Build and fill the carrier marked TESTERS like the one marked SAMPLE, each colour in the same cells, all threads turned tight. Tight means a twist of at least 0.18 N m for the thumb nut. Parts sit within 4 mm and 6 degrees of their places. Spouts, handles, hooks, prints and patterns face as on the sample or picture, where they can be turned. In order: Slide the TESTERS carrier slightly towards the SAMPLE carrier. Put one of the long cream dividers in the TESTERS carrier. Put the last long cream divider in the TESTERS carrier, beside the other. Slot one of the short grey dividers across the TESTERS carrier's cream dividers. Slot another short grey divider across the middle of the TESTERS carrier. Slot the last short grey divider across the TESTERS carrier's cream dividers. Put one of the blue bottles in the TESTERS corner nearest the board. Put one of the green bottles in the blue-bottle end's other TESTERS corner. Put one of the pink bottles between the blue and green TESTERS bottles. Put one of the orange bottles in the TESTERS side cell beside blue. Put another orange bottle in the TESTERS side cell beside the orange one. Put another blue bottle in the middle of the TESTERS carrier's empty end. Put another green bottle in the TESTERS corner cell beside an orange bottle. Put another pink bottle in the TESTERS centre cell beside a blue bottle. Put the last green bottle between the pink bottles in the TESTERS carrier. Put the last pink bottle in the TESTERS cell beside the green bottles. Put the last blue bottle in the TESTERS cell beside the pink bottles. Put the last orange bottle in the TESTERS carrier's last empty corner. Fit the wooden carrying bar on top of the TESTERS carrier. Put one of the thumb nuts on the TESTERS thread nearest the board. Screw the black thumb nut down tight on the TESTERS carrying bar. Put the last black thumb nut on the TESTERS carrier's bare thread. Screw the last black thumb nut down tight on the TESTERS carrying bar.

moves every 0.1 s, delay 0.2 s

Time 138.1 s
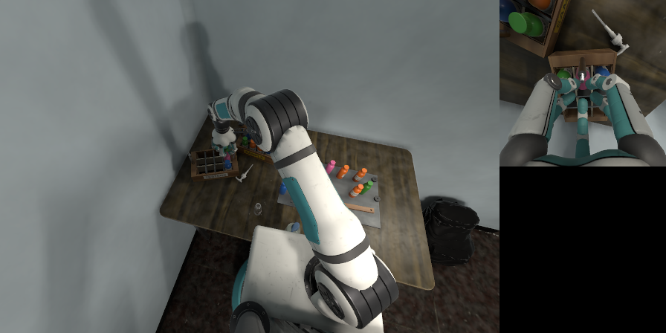C559 R473693392500600500425500434026t500479646i520494646m512517646r488516645l480494646e514571319

R553493493500513500500
R554499493500515500500
R554501492499516500500
R554501491499516500500
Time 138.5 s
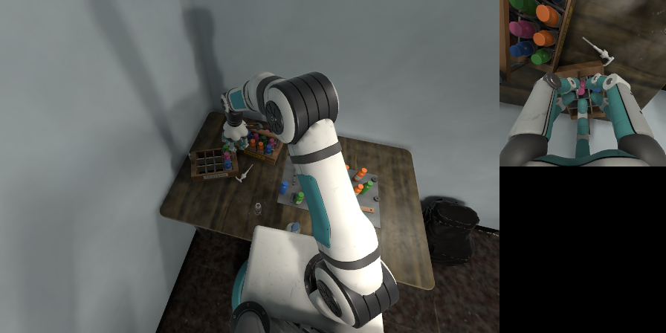C559 R489683390500600501417500444028t500478646i521493646m513518647r487518646l479493646e523559315

R554502491500517499500
R554502492500517499500
R554502492500516500500
R555501492500516500500
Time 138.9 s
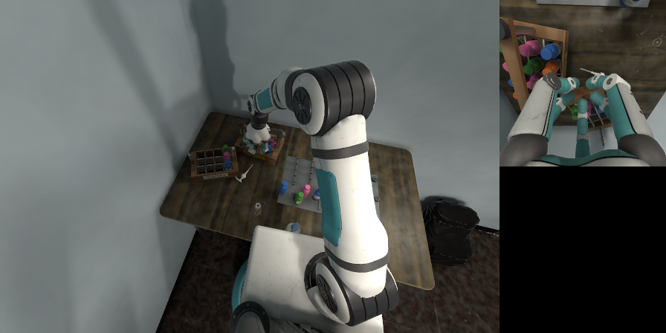C559 R511684387499600500406500466028t500478646i521493646m513518647r487518646l479493646e534554314

R555501492500516499500
R554501492500516499500
R553502492500516500500
R554502492500516500500
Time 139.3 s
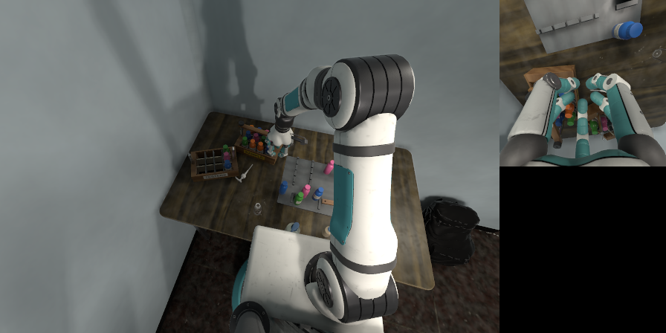C559 R535686384499600500401500489028t500478646i521493646m513518647r487518646l479493646e544550312

R554502492500516499500
R554502492500516499500
R554501492500516499500
R554501492500516500500
